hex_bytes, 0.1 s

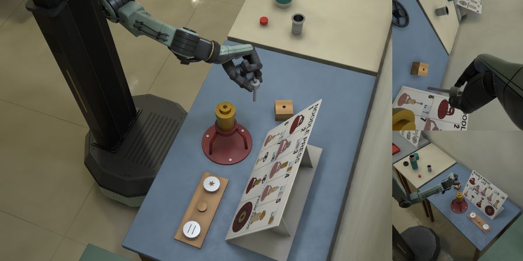R 86 1126 901, 52 71 -48, 69 -1 73, 11, tips 20 36 149, 21 77 150, 9 54 76, -13 52 68. Base. Camera 1388, -7 84 54, 100 8 0

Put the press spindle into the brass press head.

7B57247497D68007CFFFF800800800800800800800800800800800800800800800
